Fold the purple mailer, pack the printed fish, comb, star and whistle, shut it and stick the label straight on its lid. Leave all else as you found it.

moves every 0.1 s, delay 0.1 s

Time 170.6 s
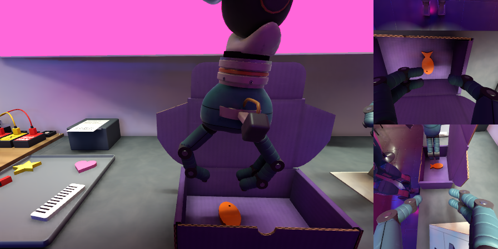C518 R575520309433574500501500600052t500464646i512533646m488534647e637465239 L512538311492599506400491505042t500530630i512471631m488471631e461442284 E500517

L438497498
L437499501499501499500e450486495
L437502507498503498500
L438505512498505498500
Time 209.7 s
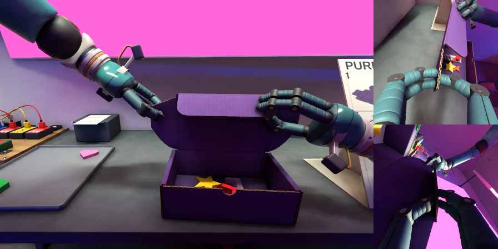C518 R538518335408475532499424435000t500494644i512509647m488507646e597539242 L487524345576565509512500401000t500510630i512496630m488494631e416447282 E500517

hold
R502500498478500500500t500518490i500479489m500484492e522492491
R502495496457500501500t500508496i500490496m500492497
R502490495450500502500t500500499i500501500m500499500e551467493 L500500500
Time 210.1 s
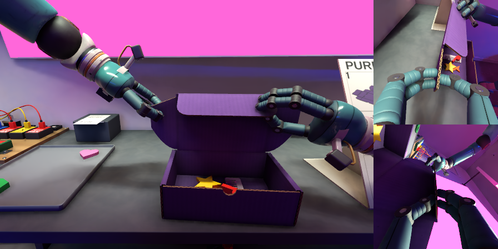C518 R538517335408482536498413451000t500493644i512508647m488507646e600538241 L487524345576565509512500401000t500510630i512496630m488494631e416448282 E500517

R501488496452499502500t500499500i500503500m500501500e550454503
R501486499453499502500t500498500i500504500m500502500e544446512
R500486502456499502500t500496500i500504500m500502499e533445518
R500490503466500501500t500489500i500510499m500509499e520455517 L500500500
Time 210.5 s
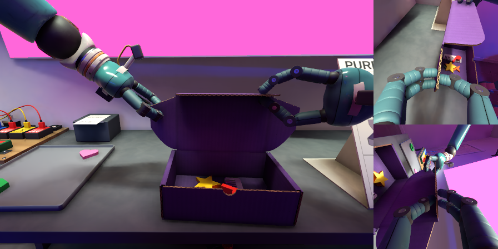C518 R538512334409507540501402519003t500491644i512512647m488511647e620520242 L487524346576565510512500401000t500510629i512496630m488494630e416447282 E500517

R502492503477500501500t500487501i500511500m500514500
R515495501486500501500t500489501i500509500m500513500
R530498500491500500500m500506500
R536498502483505498500m500501500
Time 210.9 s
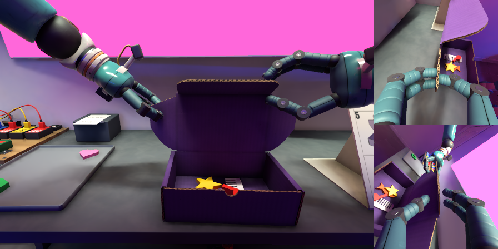C518 R543509335409518536502413548028t500478645i512522647m488524646e626506246 L487524345576565509513500401000t500510629i512496630m488495630e416447282 E500517

R533498506469511495500m500499500e519450499
R524497509460515493500t500499500
R516497510457517493500
R512498511455518493500
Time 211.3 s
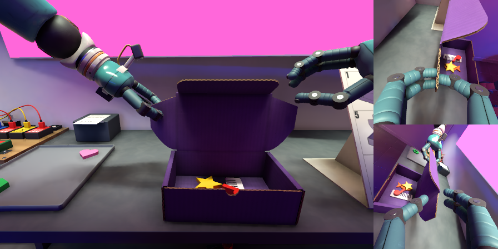C518 R555508337417542537508444582030t500476645i512523647m488523646e632488246 L487524345576565509512500401000t500510629i512496630m488495630e416447282 E500517

R511500512456518493500
R504507512465514494500
R496514509478509495500
R495512505489505497500
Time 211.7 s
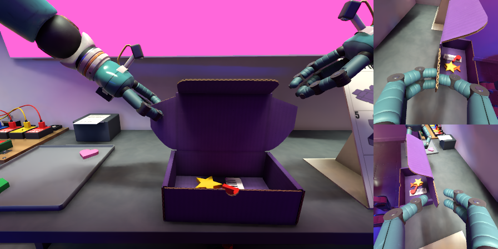C518 R559510342429567523526494596030t500476645i512523647m488523646e627475258 L487524345576565509512500401000t500510629i512496630m488495630e416447282 E500517

R498504502496502499500
hold
hold
R499500500
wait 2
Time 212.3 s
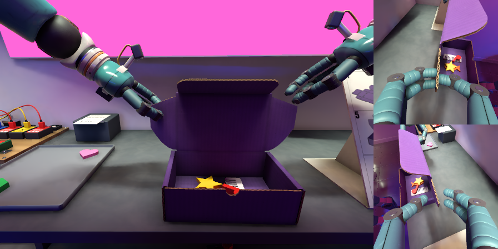C518 R558512343431570521529500596030t500476645i512523647m488523646e624475261 L487524345576565509512500401000t500510629i512496630m488495630e416447282 E500517

R499500500
hold
hold
hold
R498506500501498502500t500505500i500494499m500496500
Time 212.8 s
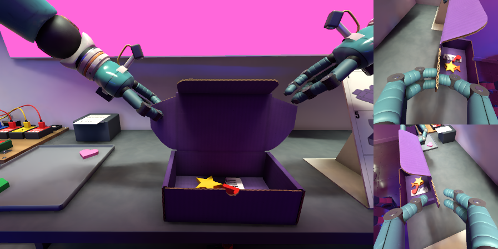C518 R558512343431570521529500596030t500476645i512523647m488523646e624475261 L487524345576565509512500401000t500510629i512496630m488495630e416447282 E500517

R496513501501497503500
R495517501501496503500i500494500m500496500
R495516501502496503500t500505500i500495500m500496500
R495514500502496503500i500496500m500496500e497509502
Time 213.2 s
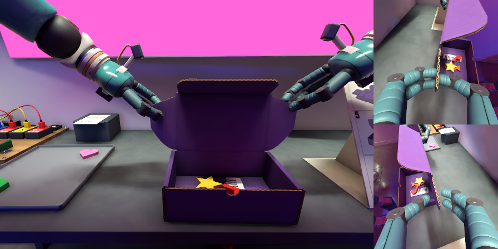C518 R556518343428567518524500597021t500481645i512517647m488519646e623479262 L487524345576565509512500401000t500510629i512496630m488495630e416447282 E500517

R497511500501497503500t500504500i500495500m500496500e497506502 Li500511492m500511493
R498506501t500505500i500495500m500496500
R499503500i500495500m500496500
Rt500504500i500495500m500496500
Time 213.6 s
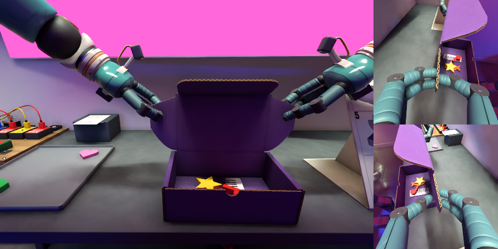C518 R554522343425564517521499598010t500486645i512512647m488515646e622482263 L487524345576565509512500401000t500510629i512496630m488495630e416448282 E500517

Rt500505500i500495500m500496500
Ri500501500m500496500
R500500499500502500500t500505500m500496500 L500500500500498500500
R499500496500513500500t500504500i500502500m500495500 L501499498501487499500
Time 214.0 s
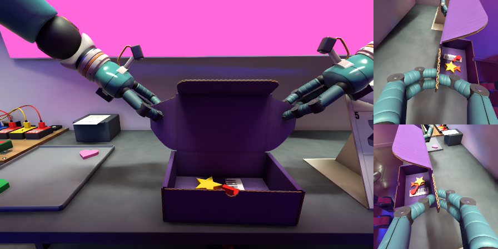C518 R555522343425564517521499598002t500491645i512510647m488511647e622482263 L487524345576565510513500401000t500510629i512496630m488495630e416448282 E500517

R498500493500524500500t500504498i500494498m500496498 L502499495501474499500e487478487
R498500490500529500500t500513492i500486494m500488494e521473474 L502499492501468500500e488478487
R497500490500526501500t500521487i500480491m500480490e514470481 L501500492501472501500e486490490
R496500492500522501500t500522486i500482491m500478489e507476489 L500502494500478501500
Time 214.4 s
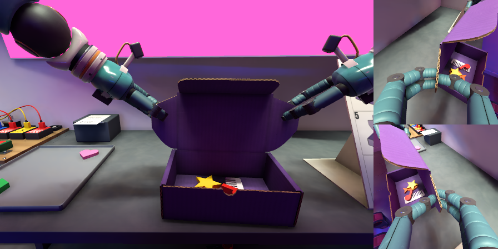C517 R554522341436564541553498585000t500494644i512507646m488511647e629476255 L488523344568563537547501412000t500510629i512496630m488495630e412441278 E500517

R496500495500519501500e503481494 L500500497500481500500
R496500494499517501500e501489497 L501501496499482500500
R496500493499517501500i500483492m500478489e501500498 L501500495500483500500
R496500493499519501500e501513499 L502500495500481500500e489528502
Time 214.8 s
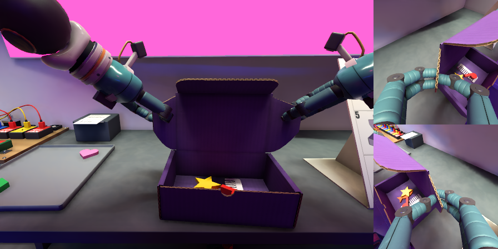C518 R553522338449564557574499567000t500494644i512506646m488511647e631467251 L488524342555564554570501428000t500510629i512496630m488495630e404445276 E500517

R493500494500523501500e499528503 L504501494500477500500e495533506
R491500494500526501500e493534510 L506500494500474500500e502542510
R490499494500526501500 L509500493501475500500e508553512
R487499495500523501500 L510500493501478499500e515559511
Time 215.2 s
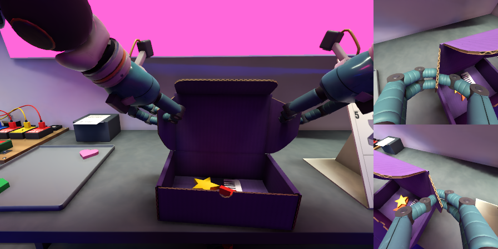C518 R550522335470564571592499539000t500494644i512506646m488511647e630477253 L490524340534564569590501456000t500510629i512495630m488495630e402459279 E500517

R485499496501518501500 L512500495501483499500e520551509
R484499497501512500500e480522521 L515500496500489500500e522538508
R484499499500507500500e482521517 L516500497500494500500e521524506
R484500500500503501500t500521488i500479490m500482491e484518513 L516500498501497500500e518515505
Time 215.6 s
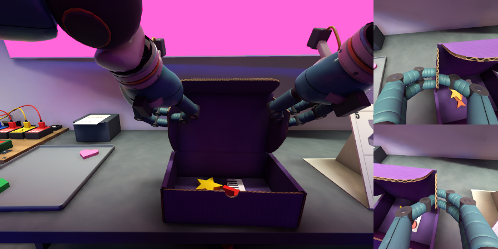C518 R546522333488563577599499516000t500494644i512509647m488507645e623486261 L493524338517564575598500478000t500509629i512494630m488495630e409480282 E500517

R488502498503500500500i500477489m500484492e491517505 L514503496504500500500i500514491m500511494e512517502
R491507493506499500500e496521496 L510506492507502499500e506525497
R491511486512498500500e499535486 L507511486513502499500e501539491
R492516481517497500500e499549474 L507515482518502499500e501550485
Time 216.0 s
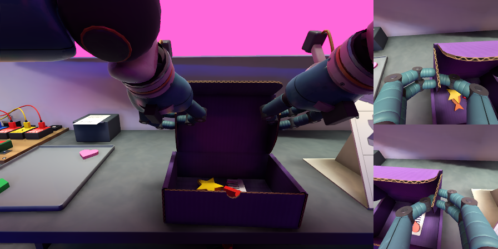C518 R543523332492557582599498511000t500494645i512511647m488506645e619494263 L495524336514558581598501482000t500509630i512492630m488495630e413489283 E500517

R492521479520497500500t500522485i500476489e498559463 L506520480521503500500i500515493m500512492e501555480
R492524481521497499500e494560455 L506523482522503500500e501554475
R493526485520497499500e492553453 L507525485521502500500e502551472
R494524489518498499500e490542456 L507523488518502500500e503545471
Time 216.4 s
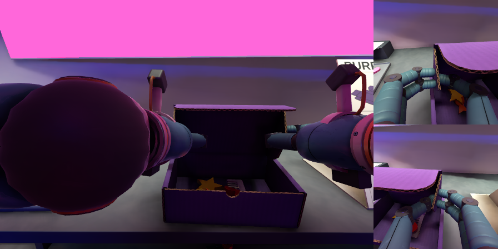C517 R543530324492529595599494510000t500494644i512511646m488507645e618517248 L495530329514529595598506483000t500509629i512491630m488494631e412510274 E500517

R494519492512498499500e490529467 L507518492513503500500e502534475
R494515495507497498500e492519478 L507514495509503501500e502522482
R494509498503497498500 L507509497e503511491
R494506500 L507506499501503502500
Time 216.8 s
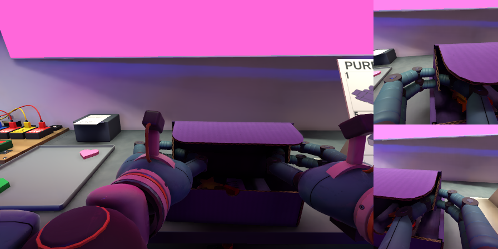C517 R543535321492511599599491509000t500494644i512511646m488507645e615531232 L495535326514512598599508485000t500509629i512491630m488494631e412525263 E500517

hold
hold
R494504500t500518489i500481493m500487493e498503499
Rt500507497i500493498m500495498e496505496
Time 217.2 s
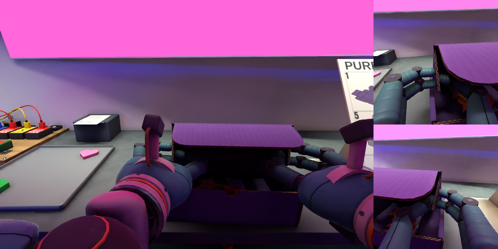C517 R543536321492510599599491509000t500494644i512511646m488507645e615532231 L495536326514511598598508485000t500509629i512491630m488494631e412526262 E500517

R494503499t500499500i500500501m500501500
R495502498t500498500i500501500m500502500e497505495
R497502498t500497499i500501499m500503499e496507492
R498501496t500496499i500500498m500504499e496506490 L506503498
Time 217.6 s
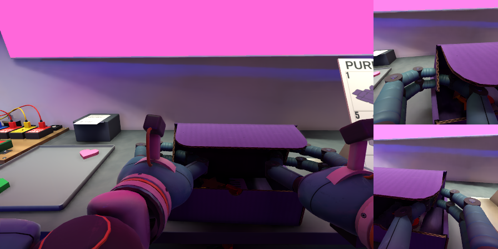C518 R542536319491511599599491510004t500492645i512517648m488509646e614534228 L495536326515511598598509484000t500509629i512493630m488494631e413526262 E500517

R500500485495498499500t500487500i500507498m500512500e499505481
R503500475491495498500t500479501i500517498m500519501e507500474
R511501478487488496500t500482501i500518498m500518501e529478482
R519502487483481494500t500488501i500512500m500514501e548452494
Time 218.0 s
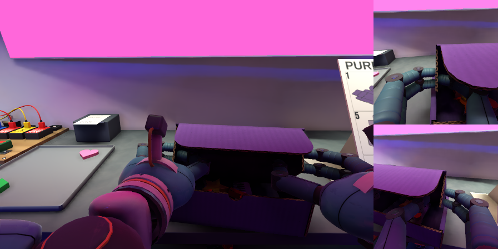C518 R543536312485521597598491517033t500476645i512529646m488524646e614536220 L496536326515511598598509484000t500509629i512493630m488495631e413526262 E500517

R522501492481478494500i500500501m500505500e551435499
R519499495483479494500t500498500i500495501m500501500e543430504
R516499497485481495500m500498500e533426512
R515501499486482495500e525421517
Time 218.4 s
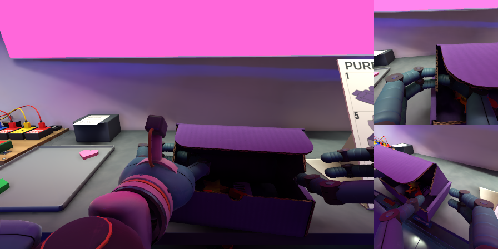C518 R551536308461546580587490548047t500469646i512533646m488532646e634511219 L496536326516511598598509483000t500509629i512493630m488495631e413526262 E500517

R515500499486483495500
R513495500487484494500
R508489500489486493500
R504484501490487491500
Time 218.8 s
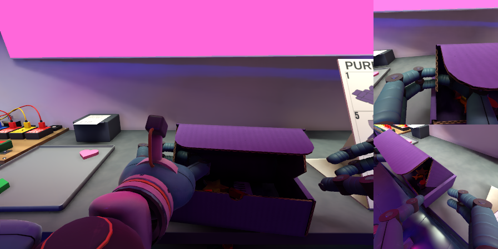C518 R557535308449563559572494569045t500468645i512531646m488530646e641478227 L496536326516511598598509483000t500509629i512493630m488495631e413526262 E500517

R501483500490487490500
R499481499491486490500
R492472499491483487500
R484458499490480481500
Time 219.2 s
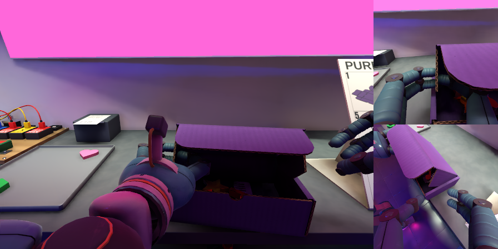C518 R557527307450577539556495583045t500468645i512531646m488530646e639465233 L496536326516511598598509483000t500509629i512493630m488495631e413526262 E500517

R471457502490479479500
R456471510491480480500
R445486517492483482500
R441496520493486484500
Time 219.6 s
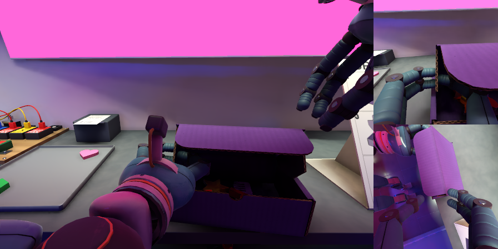C518 R542512309466593514527495596045t500468645i512531646m488530646e627467257 L496536326516511598598509483000t500509629i512493630m488495631e413526262 E500517

R442501520495488486500
R444502518495488488500e429489544
R454505515496490490500e440488530
R470511510498493493500e459497517
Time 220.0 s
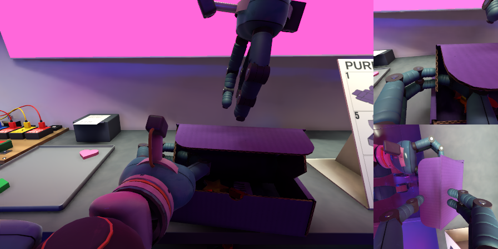C518 R518512317485599500508501600045t500468645i512531646m488530646e596467283 L496536326516511598598509483000t500509629i512493630m488495631e413526262 E500517

R484514505
R494506503500499499500
hold
R500500500
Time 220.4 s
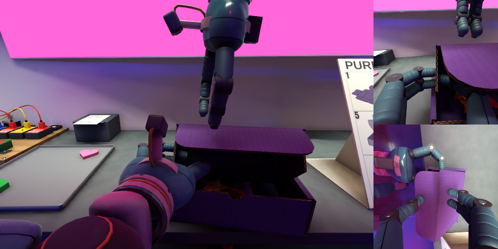C518 R512515319490599498503502600045t500468645i512531646m488530646e584466288 L496536326516511598598509483000t500509629i512493630m488495631e413526262 E500517

hold
hold
Lt500487491i500514491
R501500500
hold
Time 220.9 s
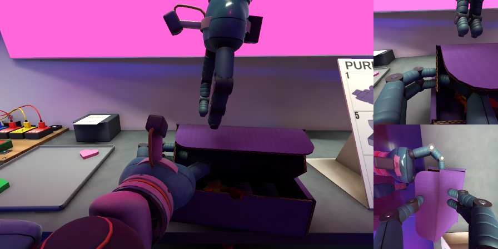C518 R512516319490599498503502600045t500468645i512531646m488530646e584466288 L496536326516511598598509483000t500509629i512493630m488495631e413526262 E500517

hold
hold
R502507496503503500500 L502503499t500493496i500507496m500507496e500503497
R504513492505506500500 Lt500499500i500501500m500501500e500506494
R505515491505507500500 L502502498t500502500i500499500m500498500
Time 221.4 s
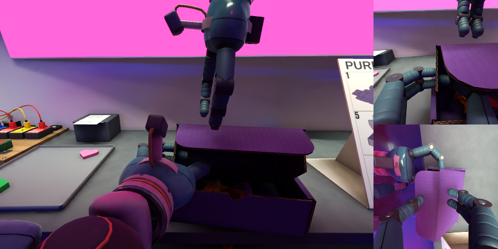C518 R512517318490599500505500600045t500468645i512531646m488530646e585467288 L496536325516511598598509483000t500509629i512493630m488495631e413527262 E500517

R504512493505506500500 L502502497t500503500i500497500m500497500e501507493
R502507496 L502501497t500504499i500496499m500496499e501509491
L501500494499501500500t500507499i500492499m500491499e500509490
L497498484494501501500t500515500i500484500m500484500e497512484
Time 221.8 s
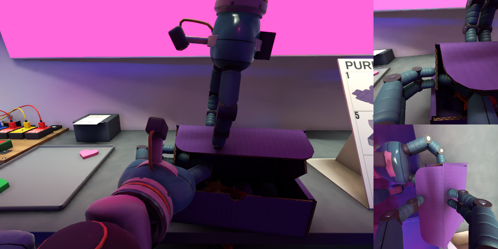C518 R514521316490599508513494599045t500469645i512531646m488531646e589468286 L496536324516512598598509483004t500512630i512491631m488492631e413530258 E500517

L492498476488502503500t500512500m500485500e494515478
L485497479481507505500e483507481
L479495487477512506500t500503500e474494489
L478494491475516507500e471485496
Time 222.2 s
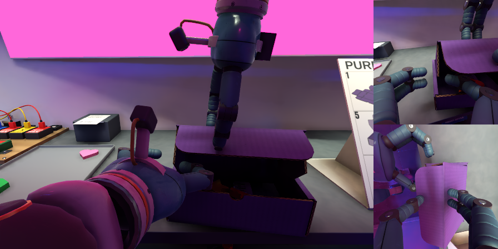C518 R514521316490599508513494599046t500468645i512531646m488531646e589468287 L493536316520530593597510476032t500525629i512476631m488476631e409534251 E500517

L479496496476519507500e469474504
L480498500478520507500
L480498503479521508500
L480501508483527508500
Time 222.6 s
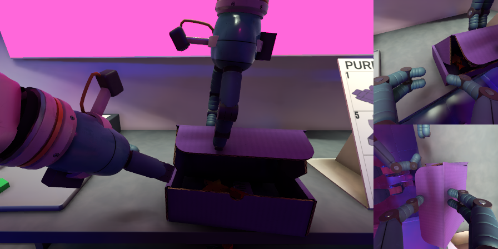C518 R514521316490599508513494599046t500468645i512531646m488531646e589468287 L484534314537562570586506449035t500527629i512475631m488475631e395523252 E500517

L481504514487534508500
L484508518491536505500
Rm500498501 L490510520495535500500
L495513520497534497500
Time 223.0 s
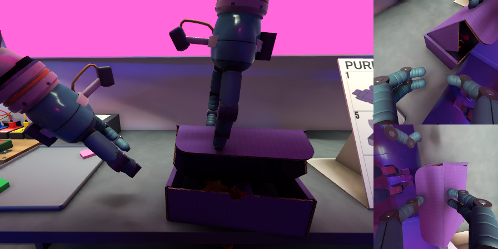C518 R514521316490599508513494599046t500468645i512531646m488531646e589468287 L476536319552578535554502416035t500527629i512475631m488475631e385504257 E500517

L505518518499531490500
Rm500498500 L515523517500526482500
L519526517500521478500
L518524515500518479500
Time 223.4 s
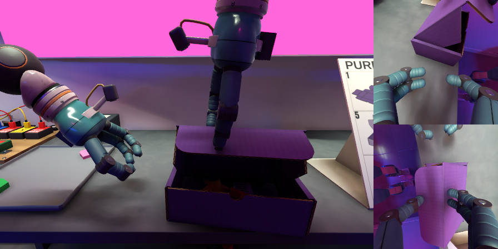C518 R514521316490599508513494599045t500468645i512531646m488531647e589468286 L478543327572569505512495401035t500527629i512475631m488475631e393509262 E500517

L515519511500513484500
L508510506500506492500
hold
hold
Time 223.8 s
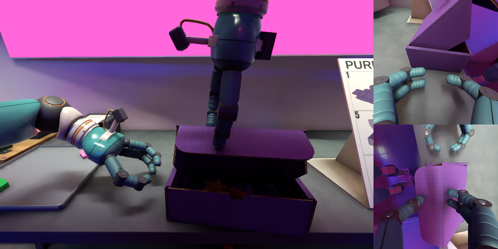C518 R514521315490599508513494599045t500468645i512531646m488530647e589468286 L484551331586550489490494401035t500527629i512475631m488475631e408517267 E500517

Rm500499499
L500501500500500500500
hold
Lt500507504i500493504m500493504
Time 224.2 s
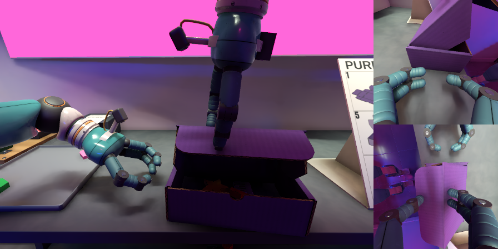C518 R514521316490599507513494599045t500468645i512531646m488530646e589468286 L484551331586550489491495401035t500527629i512475631m488475631e408517268 E500517

Lt500528511i500471512m500471512
Lt500553506i500443507m500443507
Lt500561495i500435494m500435494
Rm500499500 Lt500548486
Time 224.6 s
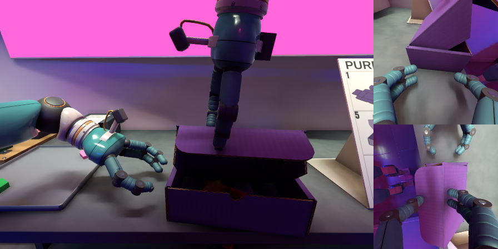C518 R514521316490599507513494599045t500468645i512531646m488530646e589468286 L484551331586550489490495401090t500553640i512446643m488446643e408517268 E500517

hold
Lt500511493i500491494m500491494
Lt500504497
Lt500498502i500502501m500502501
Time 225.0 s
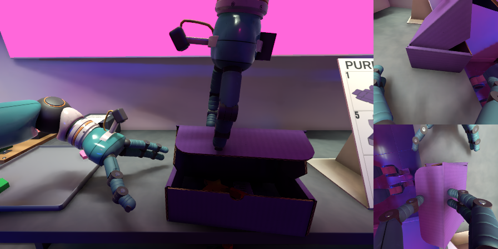C518 R514521316490599507513494599045t500468645i512531646m488531646e589468286 L484551331586550489491495401126t500601627i512401631m488401631e408517268 E500517

L507502498t500488510i500512508m500512508
L516504496t500488510i500513508m500512508
L526506494t500486510i500511507m500511507
Rm500499501 L532507493t500487509i500508505m500508505
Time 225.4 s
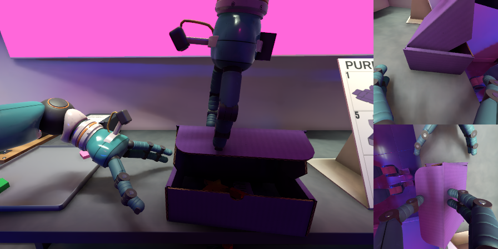C518 R514521316490599507513494599045t500468645i512531646m488531646e589468286 L487552330586550489491495401126t500593634i512408636m488408636e409518268 E500517

L526506494t500488508i500513508m500512507
L516503496499500500500t500489507i500513508m500514508
L505500499t500494503i500512506m500513506
Rm500498500 L499499500t500503498i500499499m500512503
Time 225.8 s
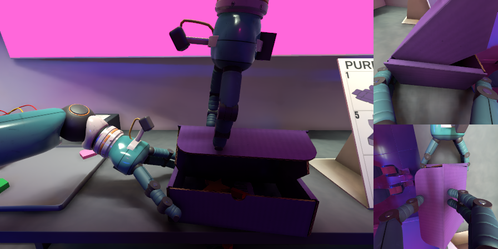C518 R514521316490599507513494599046t500468645i512531646m488531647e589468287 L498554328586550489490494401126t500581643i512419643m488420643e414520268 E500517

L498499500t500497501i500504501m500501500
L499499500t500490504i500505502m500500501
Rm500499499 Lt500483507i500511505m500503502
Lt500487505i500509504m500507503
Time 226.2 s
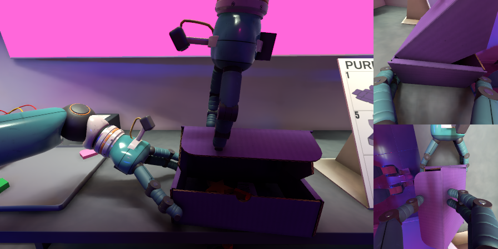C518 R514521315490599507513494599045t500468645i512531646m488530647e589468286 L498554328586550488490494401126t500579643i512423644m488424645e414520268 E500517

Rm500499499 Lt500487505i500511505m500510504
hold
Li500512504
R504502497505500499500
R507503494512500498500
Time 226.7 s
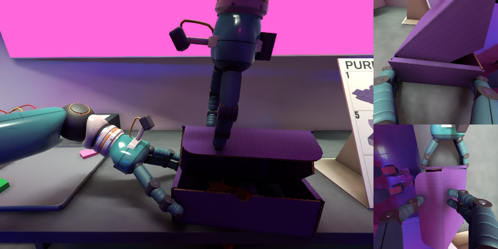C518 R514521316490599507513494599045t500468645i512531646m488530646e589468286 L498553328586550488490494401126t500577644i512424645m488424645e414520268 E500517

R507506492522500497500
R503509493530500496500
R500511497527500497500
R499511502518500498500
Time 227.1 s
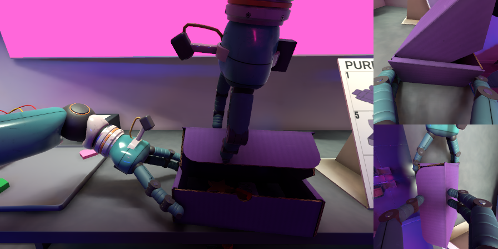C518 R516524314495593538512463592046t500468645i512531646m488531646e593468285 L498554328586550489490494401126t500577644i512425645m488424646e414520268 E500517

R500511507508500499500
R501511510500500500500
R501511511495500501500
R501512510494500501500e501502499
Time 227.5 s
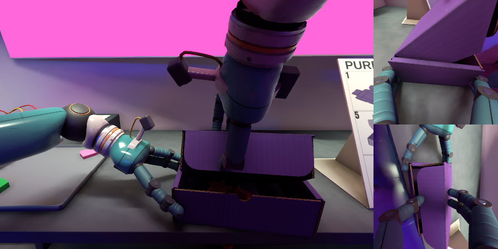C518 R516528316496586551511449585045t500469645i512531646m488531646e593471285 L498554328586550489490494401126t500577644i512425645m488424646e414520268 E500517

R501513506499500500500
R500513501506500499500
R500513497509500499500
R500510496509500499500t500500501m500498501
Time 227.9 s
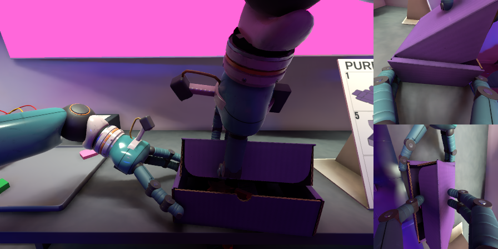C518 R517533318496586551511450586046t500468645i512531646m488531646e593473285 L498554328586550489490494401126t500576644i512425645m488424645e414520268 E500517

R499508495504500499500
R499505495498500500500
R500503497492501501500t500501500
R500503499488501501500t500502500i500499500
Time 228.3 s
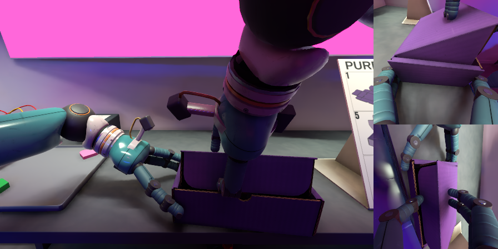C518 R516536315496582556510444582048t500467646i512532646m488533648e592476285 L498554328586550489490494401126t500576644i512425645m488424645e414520268 E500517

R500502499487500501500t500503499i500498500m500494499
R500502499487500502500
R499503495488500502500i500498500m500493498
R499504490490500501500e501497500
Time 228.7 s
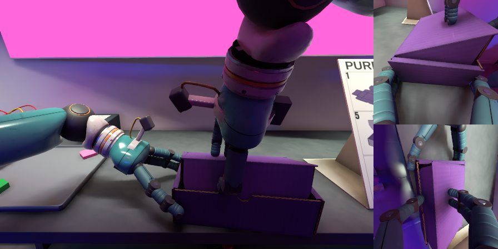C518 R516536314495591542512459590046t500469646i512531647m488533647e593475285 L498554328586550489490494401126t500576644i512425645m488424645e414520268 E500517

R499504490488500501500t500499500i500499500m500492498
R499504493484500502500m500491498
R500504496482500502500
R500504497482500502500m500492499
